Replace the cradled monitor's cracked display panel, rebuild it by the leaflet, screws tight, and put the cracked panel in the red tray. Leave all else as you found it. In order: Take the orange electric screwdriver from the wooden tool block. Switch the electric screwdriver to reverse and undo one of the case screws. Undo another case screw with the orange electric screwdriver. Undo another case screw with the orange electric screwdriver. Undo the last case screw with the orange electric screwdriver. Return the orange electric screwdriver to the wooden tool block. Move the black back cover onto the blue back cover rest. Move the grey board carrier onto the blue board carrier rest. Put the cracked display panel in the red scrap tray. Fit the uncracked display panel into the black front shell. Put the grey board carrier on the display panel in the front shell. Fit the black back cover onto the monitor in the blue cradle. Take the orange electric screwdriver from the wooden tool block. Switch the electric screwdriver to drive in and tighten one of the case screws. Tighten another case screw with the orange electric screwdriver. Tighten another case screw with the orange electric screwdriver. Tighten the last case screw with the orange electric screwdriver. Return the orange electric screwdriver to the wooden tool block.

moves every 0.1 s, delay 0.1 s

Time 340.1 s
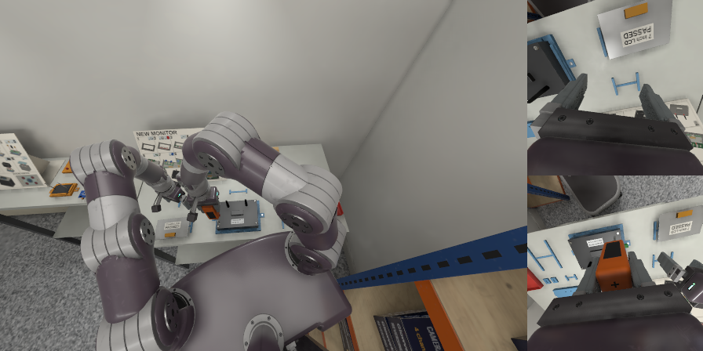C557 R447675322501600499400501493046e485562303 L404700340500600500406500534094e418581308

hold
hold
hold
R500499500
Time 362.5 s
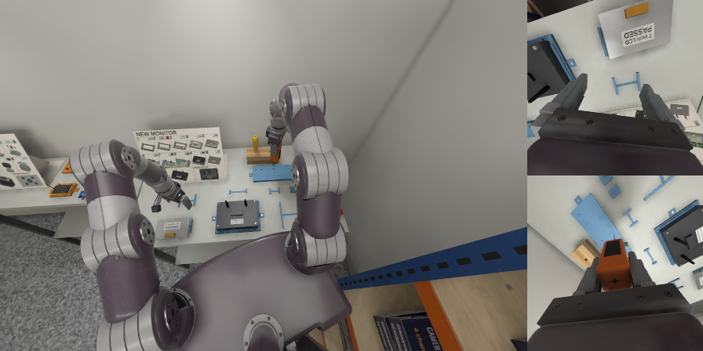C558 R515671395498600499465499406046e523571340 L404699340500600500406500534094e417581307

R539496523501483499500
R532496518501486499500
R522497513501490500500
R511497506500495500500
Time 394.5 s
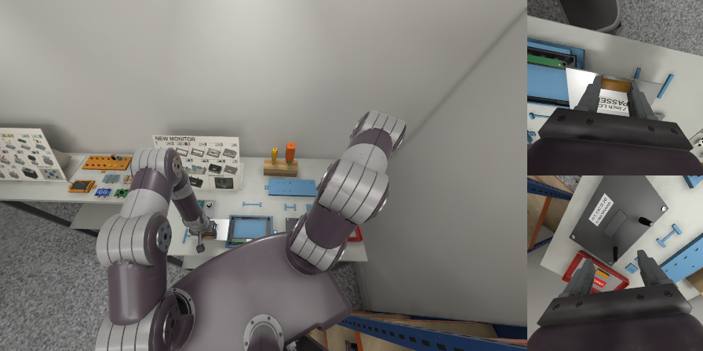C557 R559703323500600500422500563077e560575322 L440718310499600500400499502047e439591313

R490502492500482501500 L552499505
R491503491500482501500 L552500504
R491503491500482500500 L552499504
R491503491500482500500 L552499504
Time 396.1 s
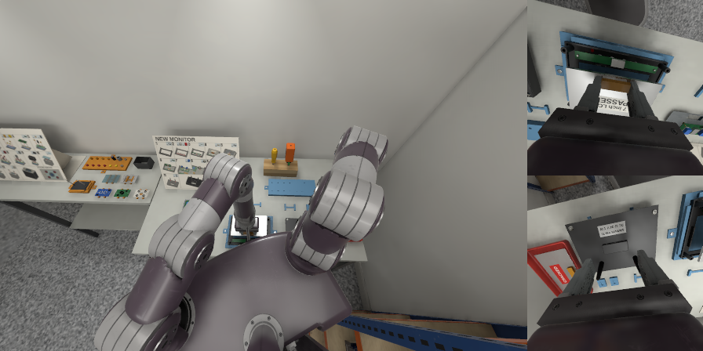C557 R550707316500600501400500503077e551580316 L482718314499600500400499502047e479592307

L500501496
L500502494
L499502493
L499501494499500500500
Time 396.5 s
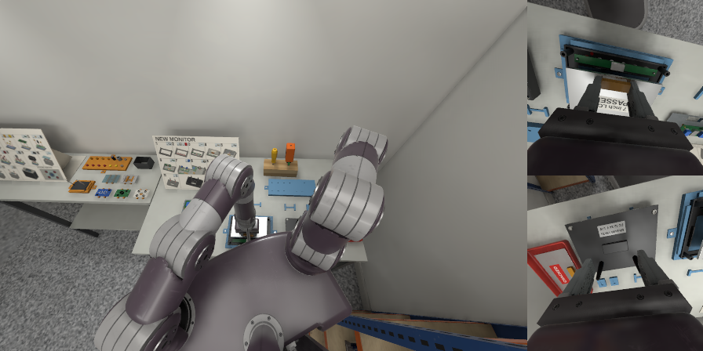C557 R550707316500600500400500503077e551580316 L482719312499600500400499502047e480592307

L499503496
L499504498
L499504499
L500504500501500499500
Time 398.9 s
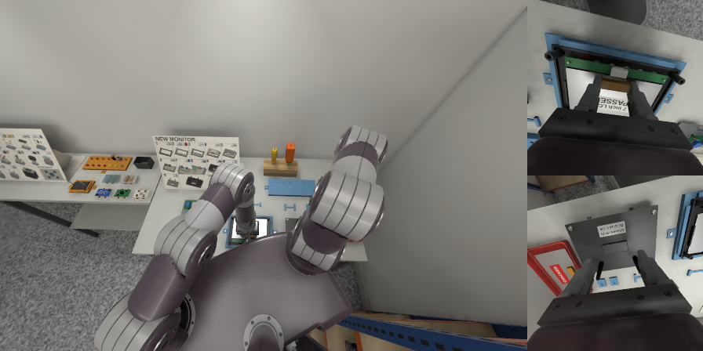C557 R550707316500600501400500503077e551580316 L482728314499600500400499502047e480601308

L499500498500500500515
hold
hold
hold
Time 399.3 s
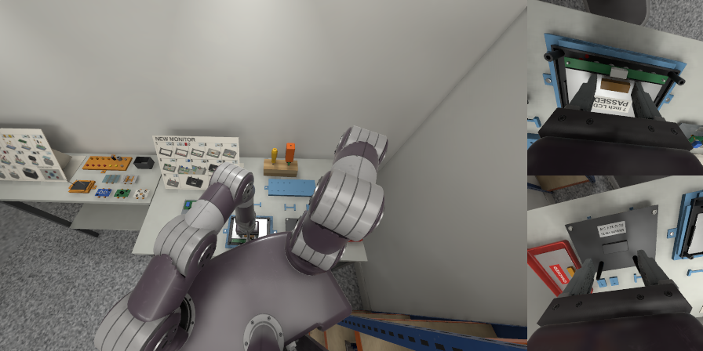C557 R550707316500600500400500503077e551580316 L482728313499600500400499502062e480601308

hold
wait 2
L500496499
L499491500
L498483500
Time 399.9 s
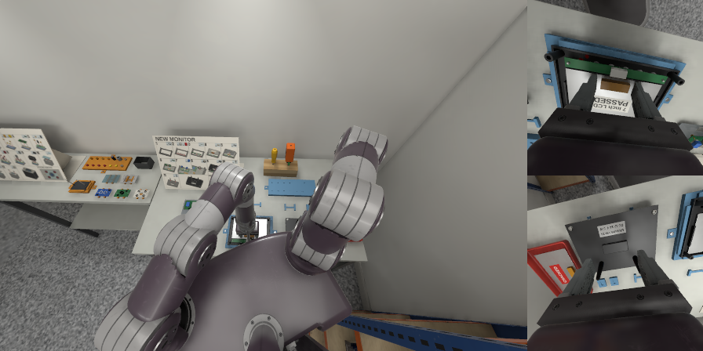C557 R550707316500600500400500503077e551580316 L482728313499600500400499502062e480601308

L496478501
L492482504500506499500
L487491507500512499500
L482497511500516500500
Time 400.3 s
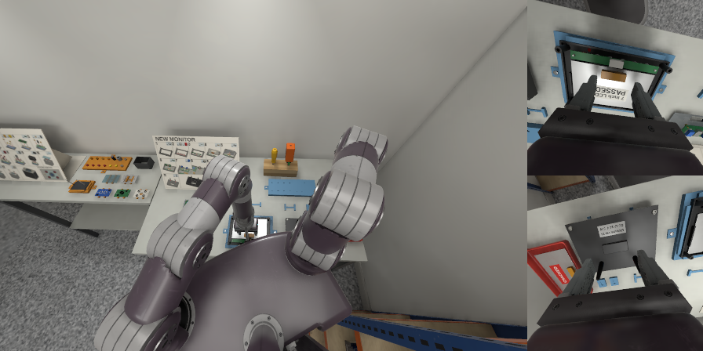C557 R550707316500600500400500503077e551580316 L480720315500600500400500506062e477593308

L479499514500517500500
L478500515500518500500
L478500516500519500500
L478499516500518500500
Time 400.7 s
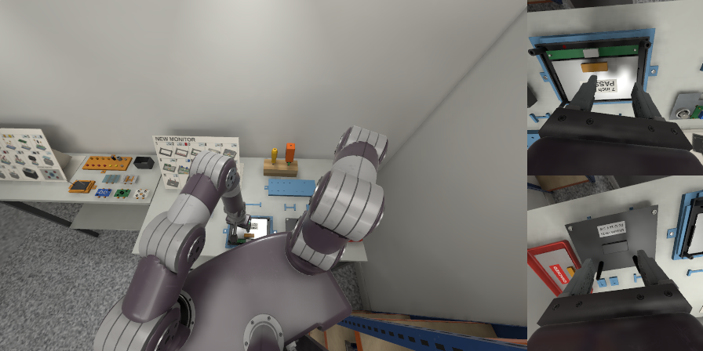C557 R550707316500600500400500503077e551580316 L472720320500600500405500531062e469593311

L478498516500518500500
L479498517500518500500
L480499516500518500500
L479499516500519500500
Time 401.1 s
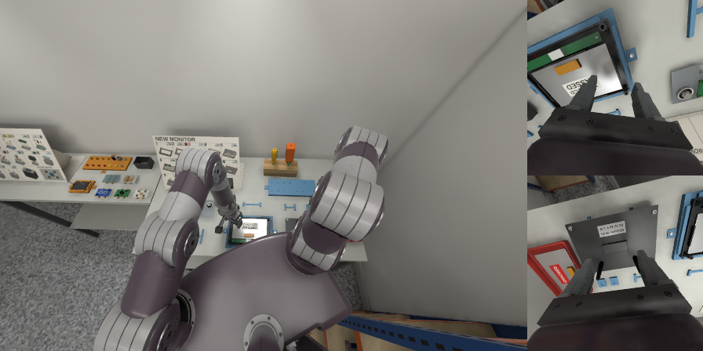C557 R550707316500600501400500503077e551580316 L462720327499600500417500556062e460594315

L478499515500519500500
L478499514501518500500
L478499514501518500500
L479499514500519500500
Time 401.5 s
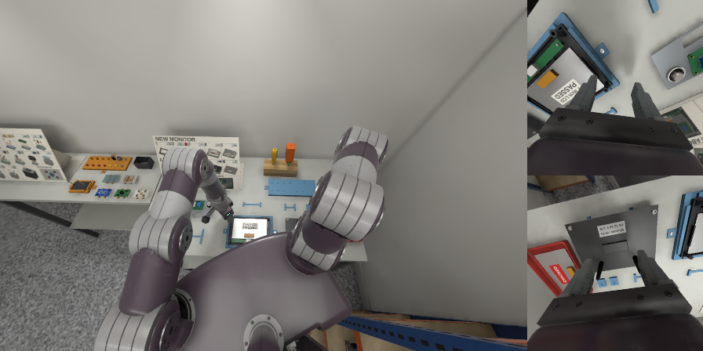C557 R550707316500600500400500503077e551580316 L453720334500600500436500576062e452595316

L479499514500519500500
L479500514501518501500
L478500514501518501500
L477500514500518500500
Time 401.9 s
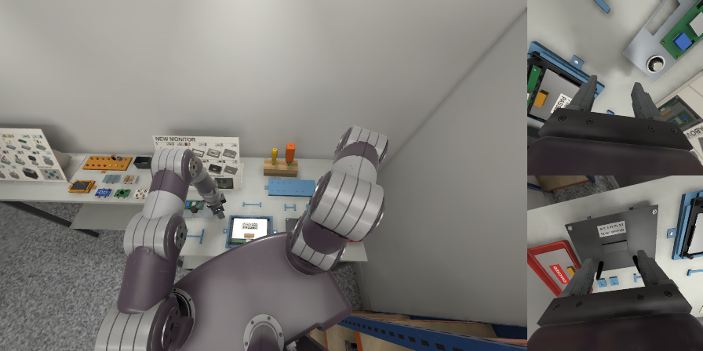C557 R551707316500600500400500503077e551580316 L444720340500600500460500591062e444597317

L477500515500518500500
L478500515501518500500
L479501514501518500500
L482500511501514501500
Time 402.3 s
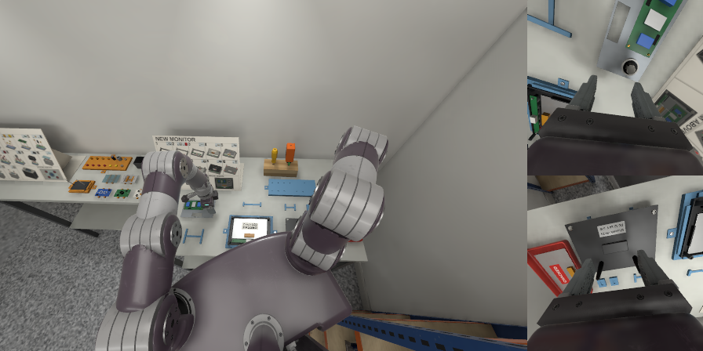C557 R551707316500600500400500503077e551580316 L434720347500600500486500599062e437600317

L487500507501510501500
L494499504501505500500
hold
L499499499500500500500
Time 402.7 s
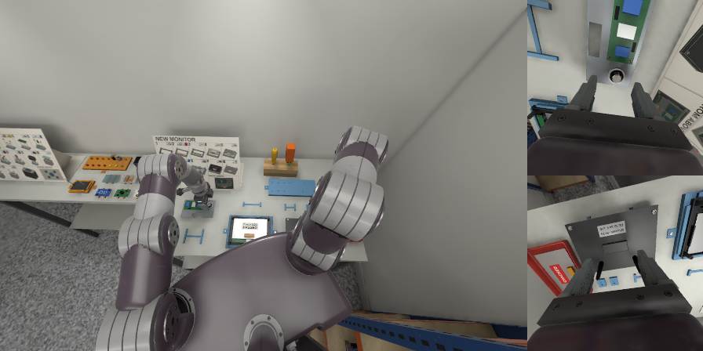C557 R551707316500600500400500503077e551580316 L429720351500600500503500600062e434602317

hold
hold
L500507499500500500483
L501516500
L501522500
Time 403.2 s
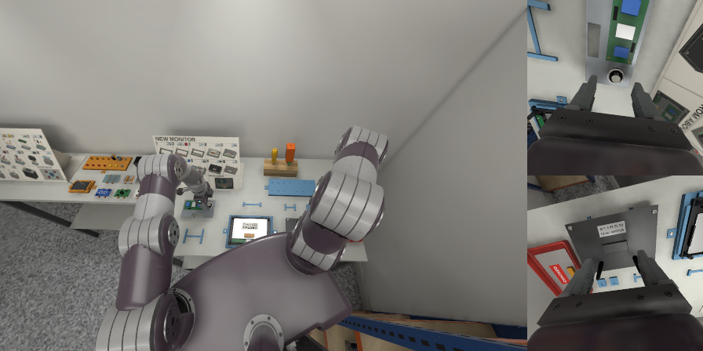C557 R551707316500600500400500503077e551580316 L429722351500600500503500600051e434603318

L500522499
L500515499
L500507499
hold
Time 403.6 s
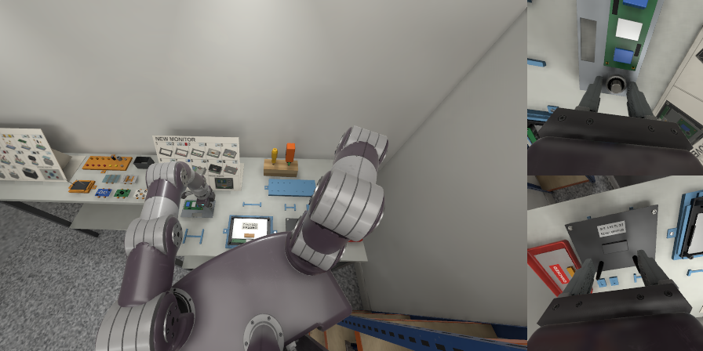C557 R551707316500600500400500503077e551580316 L429730351500600500503500600045e434612318

hold
hold
L499499499500499500460
L499499499500499500460
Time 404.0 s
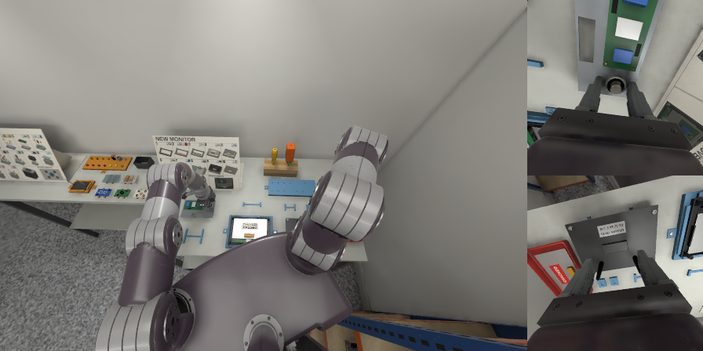C557 R551707316500600500400500503077e551580316 L429731351500600500503500600045e434613318

L500500499500500500466
hold
L500499499
L500498499
L500495499
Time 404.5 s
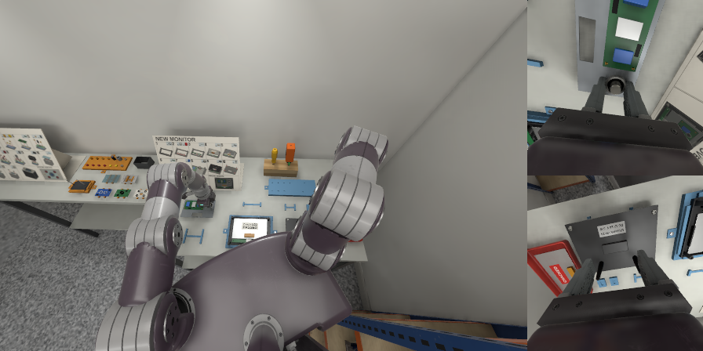C557 R551707316500600500400500503077e551580316 L429731352500600500502500600034e434613318

L500488498
L501481498
L508478496
L517479492
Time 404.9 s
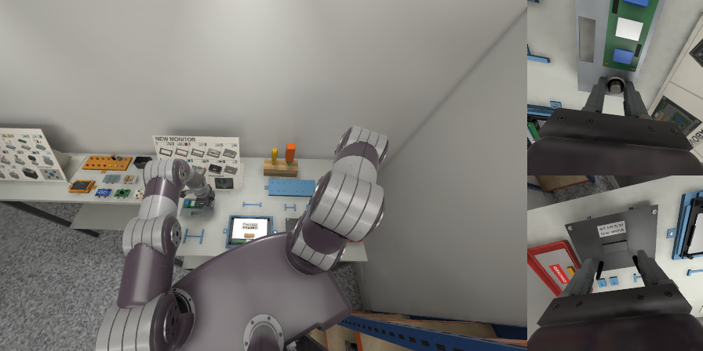C557 R551707316500600500400500503077e551580316 L430725351500600500502500600034e434608318

L528482487
L537486484
L543492482
L545497480
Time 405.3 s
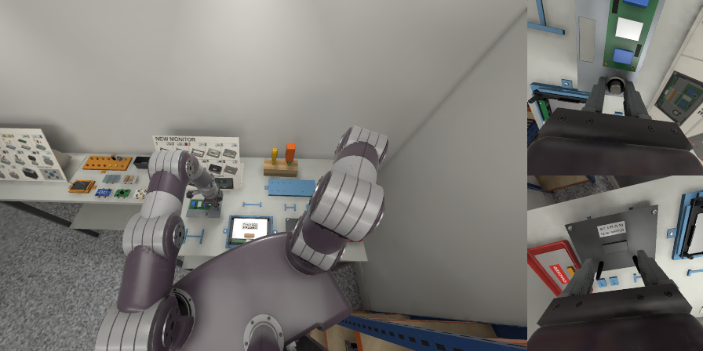C557 R551707316500600500400500503077e551580316 L443719346500600500502500600034e442599317

L545499480
L546500481
L546500481
L546499480
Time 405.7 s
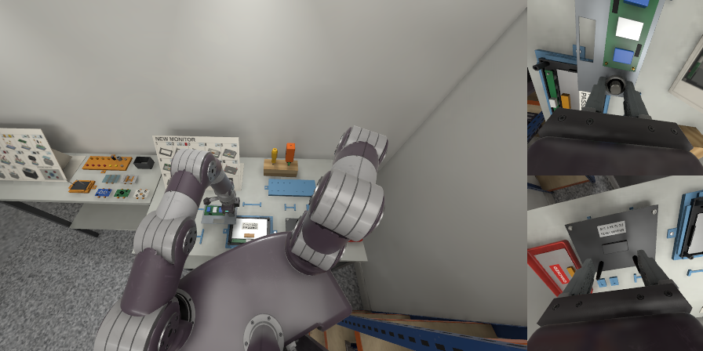C557 R551707316500600500400500503077e551580316 L461719339500600500502500600034e457596316

L546499480
L546499480500501500500
L546500480
L544500481
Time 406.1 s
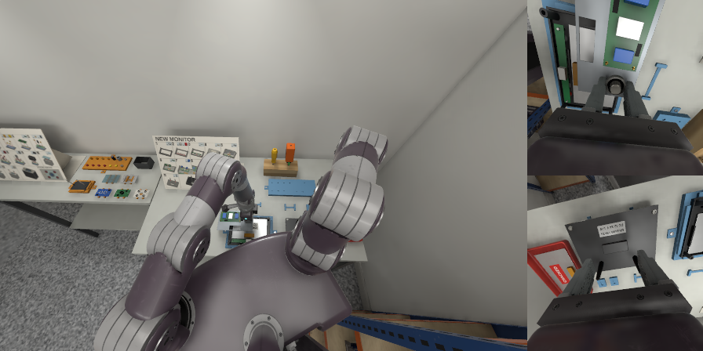C557 R550707316500600500400500503077e551580316 L483719330499600500503500600034e473595311

L535499484
L525499489
L513499494
hold
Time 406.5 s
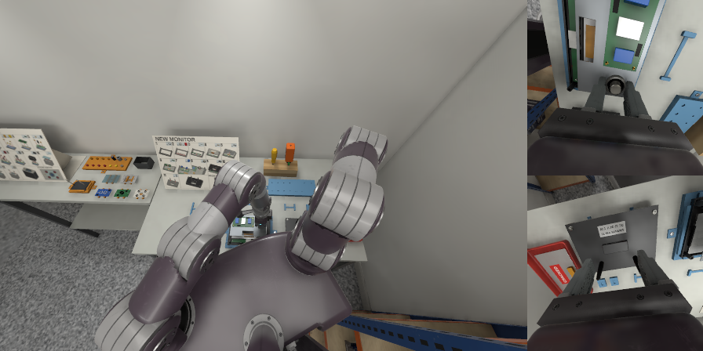C557 R550707316500600500400500503077e550580316 L497719325499600500503500600034e484596305

hold
hold
hold
L499501498
L499503496
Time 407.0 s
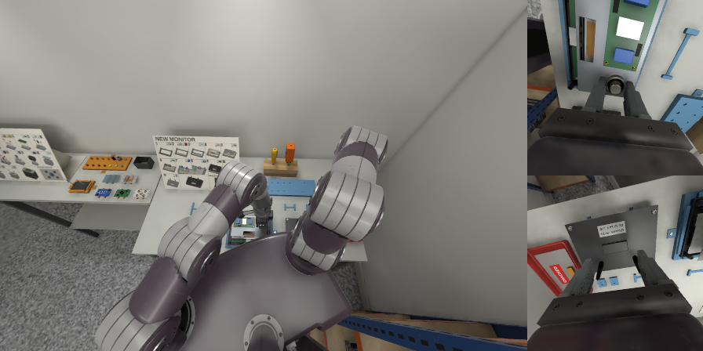C557 R550707316500600500400500503077e551580316 L497719325500600500503500600034e485596305

L499503495
L499503495500499500500
L499503496
L499504498
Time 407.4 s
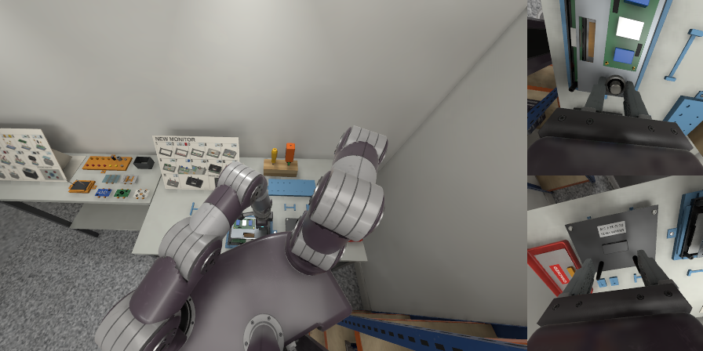C557 R550707316500600500400500503077e551580316 L497721323500600500502500600034e486597305

L499504499
L499504499
L499503502501500499500
L500501504502500499500
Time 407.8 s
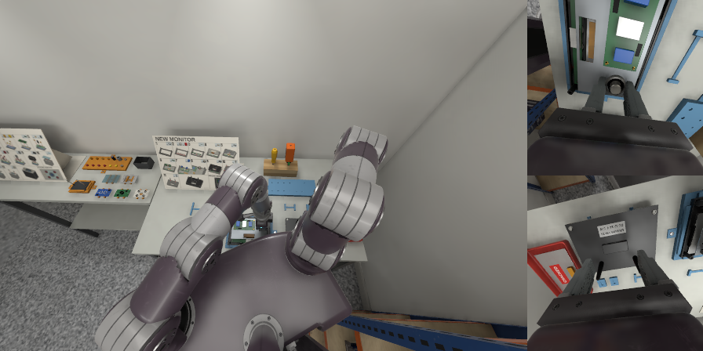C557 R550707316500600500400500503077e551580316 L497723323500600500502500600034e486599305

L500501504502500499500
L499501502503500499500
L499502500
L500503500
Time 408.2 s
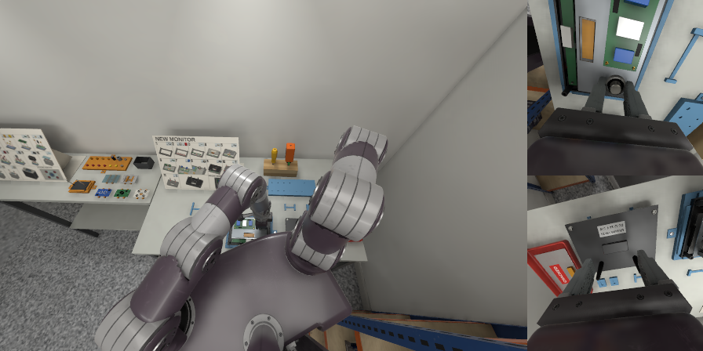C557 R550707316500600500400500503077e551580316 L497724325502600503502497600034e485600305

L500503500
L500501500
L500501500
L500502499
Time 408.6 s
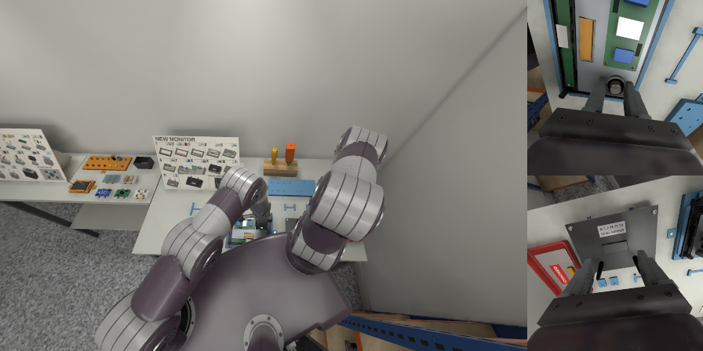C557 R550707316500600500400500503077e551580316 L497726325502600504502496600034e486602305

L498502498
L496500497
L496501497
L498502498499500500500
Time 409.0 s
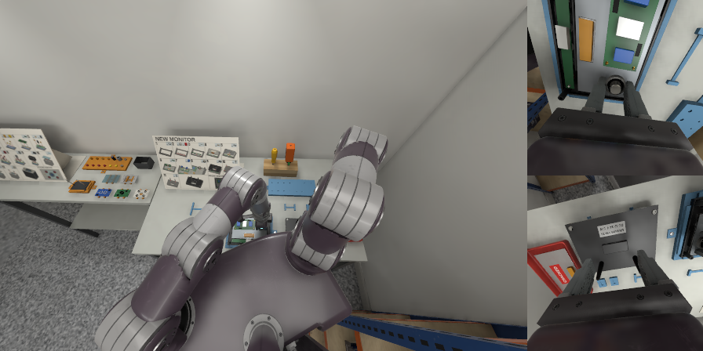C557 R550707316500600500400500503077e551580316 L497726325502600504502496600034e485602306

L498502498498500501500
L499502499497500501500
L499502499
hold
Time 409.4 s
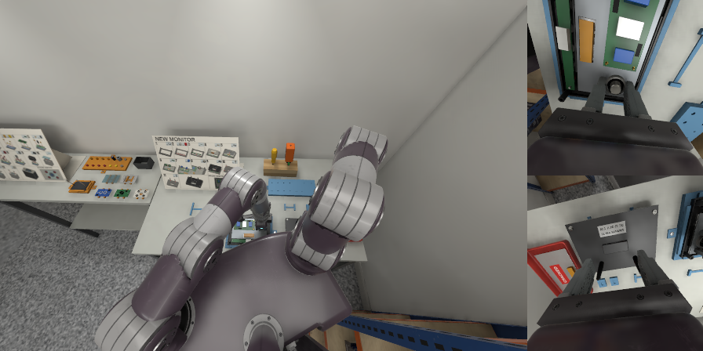C557 R550707316500600501400500503077e550580316 L496728325501600501502499600034e485604306

hold
L500499499
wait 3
R499506499 L499499499500500500511
R499515499
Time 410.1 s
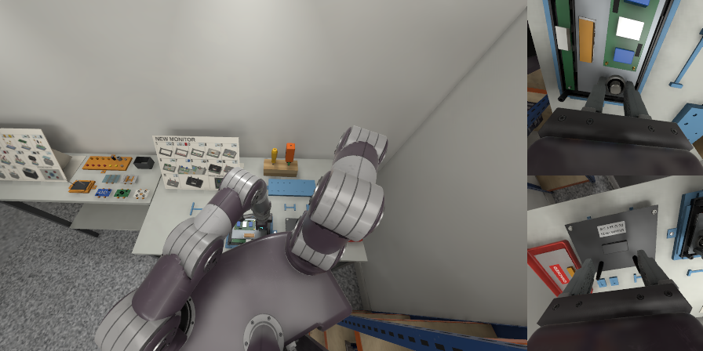C557 R550707316500600500400500503077e551580316 L497728325501600500502500600034e486604306

R499526500e508527515 Le500500501
R500533500e509535518 Le501499501
R500531500 L499499500
R499522499500500500500 L499496500
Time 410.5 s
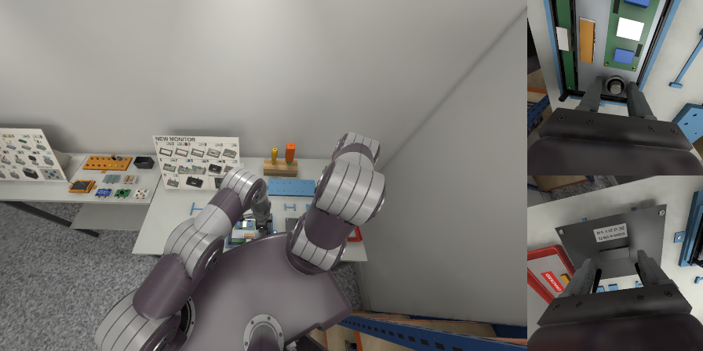C557 R550718316500600500400500503077e553591322 L497727325501600500502500600045e486604306

R499512498 L499488499
R499504498 L499481499
R499500499 L499482499500500501500
L500485499
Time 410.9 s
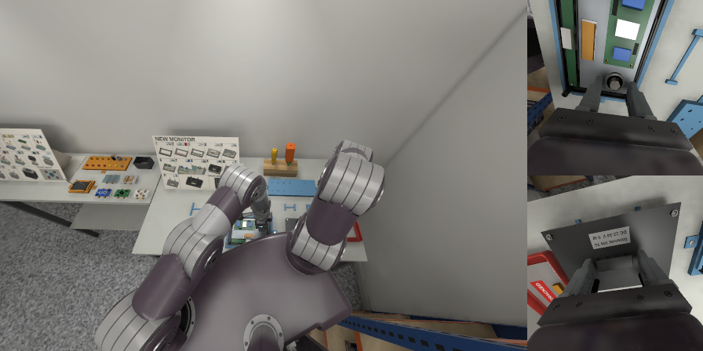C557 R550725316500600500400500503077e554598323 L496723325501600500502500600045e485599306

L500491499
hold
hold
hold
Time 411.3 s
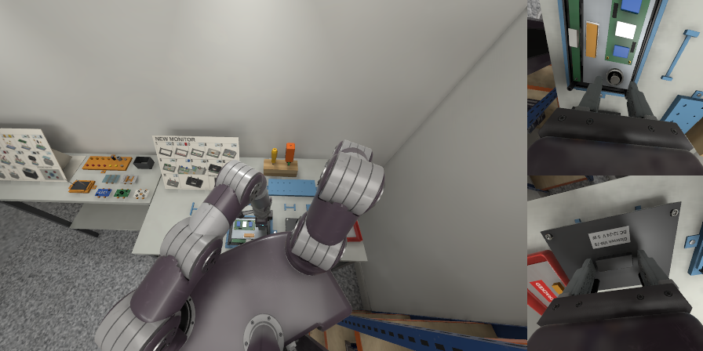C557 R550725316500600500400500503077e554598323 L496719325500600500502500600045e485596305

R500499499500500500460 L499499499500500500521
R500500499500500500460
R499500499500500500460
R499499499500500500490 L500500499
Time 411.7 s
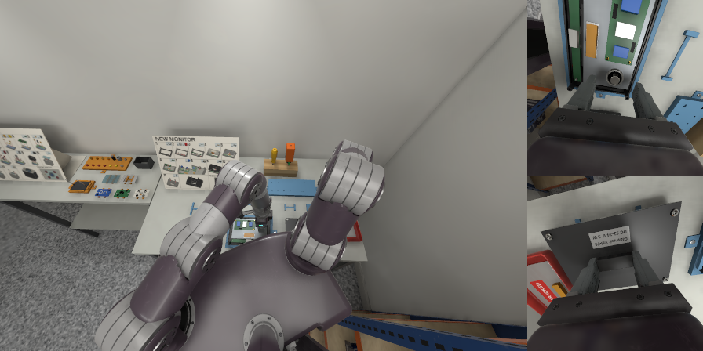C557 R550725316500600500400500503060e554598323 L496719325500600500502500600066e485596305

R499499499500500500490 L499499499500499500500
R500498499500500500490 L492497501500496500500
R500495499 L483494504500492500500
R499488499 L473491506500488500500
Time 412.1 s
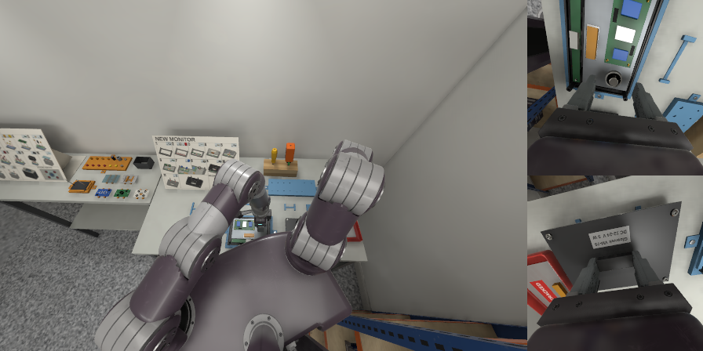C557 R550725316500600500400500503060e554598323 L495719325500600500500500600066e484596306

R496482500 L466489508500484500500
R486478502 L462488510500482500500
R475478504 L461488510500482500500
R463482506500500500500 L462488510500482500500
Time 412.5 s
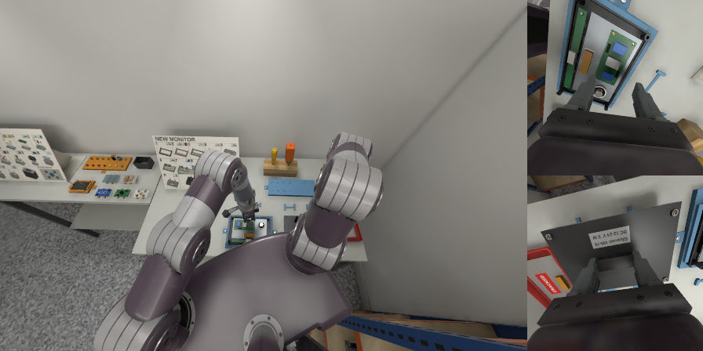C557 R546717317500600500400500503060e550591323 L480714330500600500474500597066e474591310

R454486507 L462488510500482500500
R450492506 L462488510500482501500
R448497504 L462487510500482501500
R449499504 L462487509500482501500
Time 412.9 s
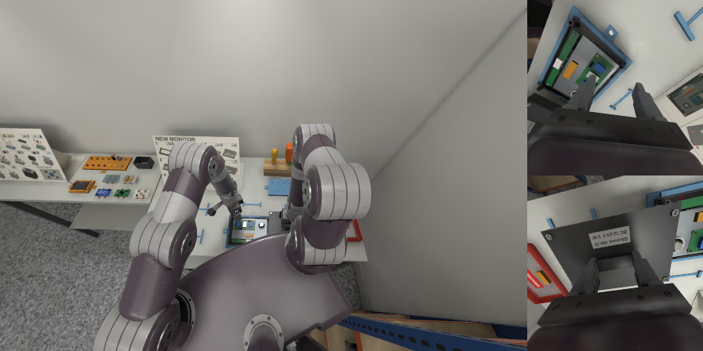C557 R527712320502600500400502503060e529585326 L464709334501600500449501586066e461586312

R449499505 L462487509500482501500
R448499505e458500486 L462488510500482500500e485496501
R448499505e461501487 L462488510500482500500e472495500
R448499506 L462487510500482500500e472493498
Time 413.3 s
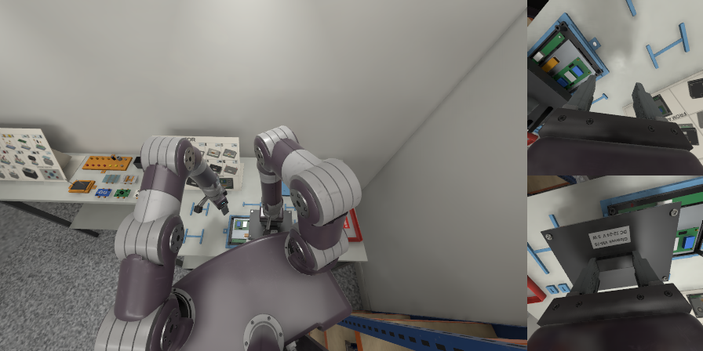C557 R504712322501600500400501503060e507585322 L448704339500600500428501569066e449582313

R450499506 L462487510501483501500e474494497
R460499505 L463488510500482501500e476496497
R473500503e476502503 L463488510500482500500e475497496
R486500501e484502504 L463488511500482500500
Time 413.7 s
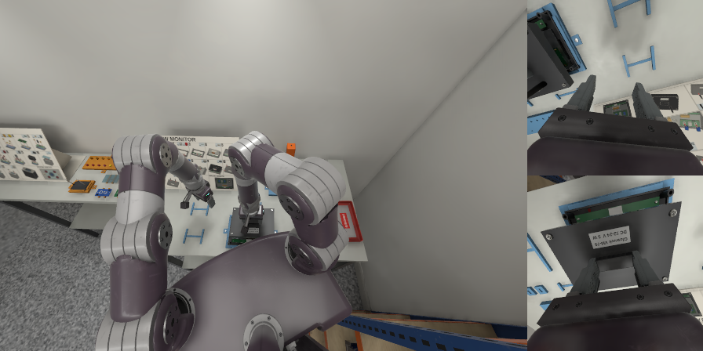C557 R485712324500600500400500503060e494586317 L431699343501600500412501547066e437580312

L465488510500483501500
R500499499 L472490507500486501500
R501499499500500500500 L480492505500490501500
L490496502
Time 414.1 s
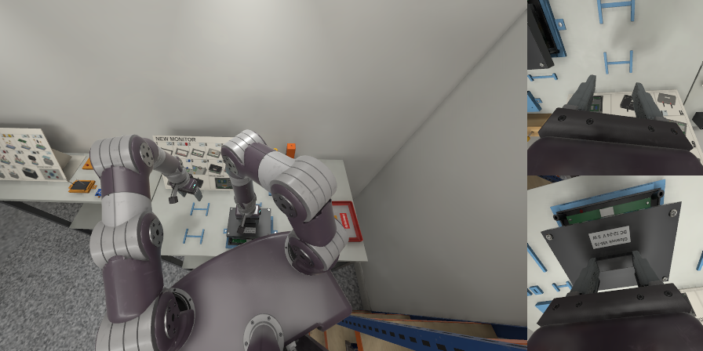C557 R483713324500600500400500503060e490586318 L419695347501600500404501527066e428579310

L497498500
hold
hold
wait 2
L502499499
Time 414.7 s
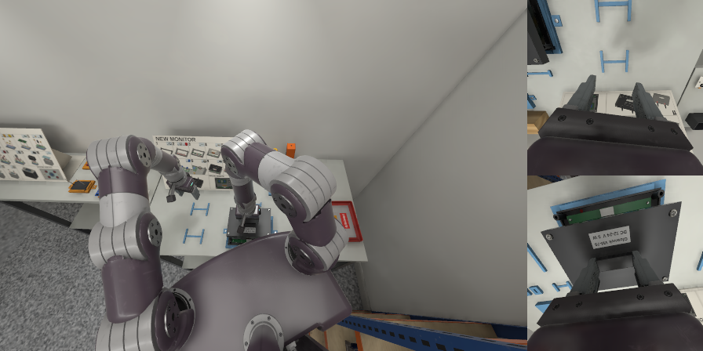C557 R483713324500600500400500503060e489586318 L416694348500600500403500523066e426579310

R501499499
hold
L501499499
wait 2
R500499495
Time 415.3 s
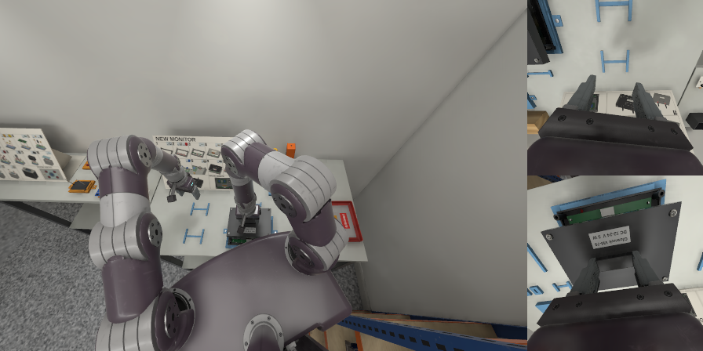C557 R483713324500600500400500503060e489586319 L416694348500600500403500524066e427579310

R500501489
R500503487
R500504487
R500504491
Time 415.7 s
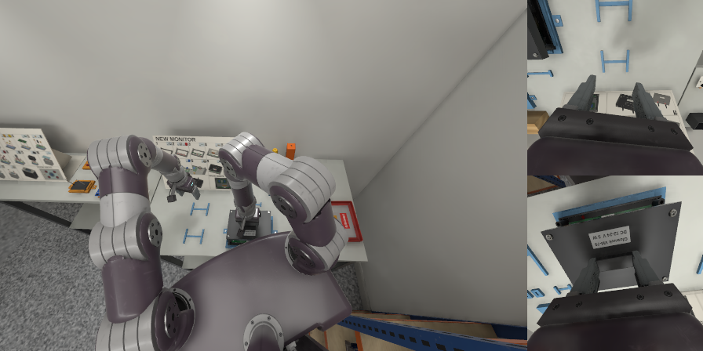C557 R483714321500600500400500503060e488587317 L416694348500600500403500524066e427579310

R500505495
R501505498
R501505499
R502504499
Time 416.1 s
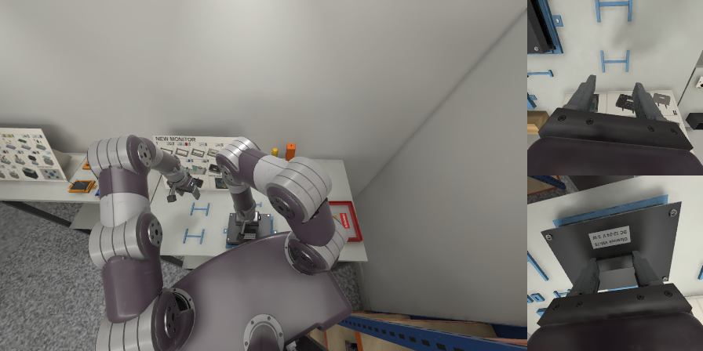C557 R483716319500600500400500503060e486589316 L416694348500600500403500524066e427579310

R503502499
R502501500
R500500501
R498499501
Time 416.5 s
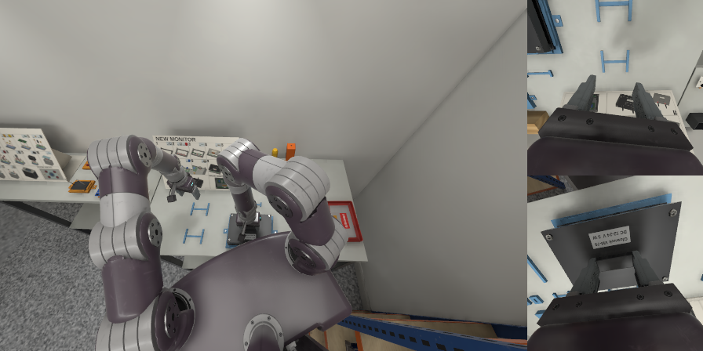C557 R484718319500600500400500503060e486591317 L416694348500600500403500524066e427579310

R497499499
R498499498
R499499496
R501499497
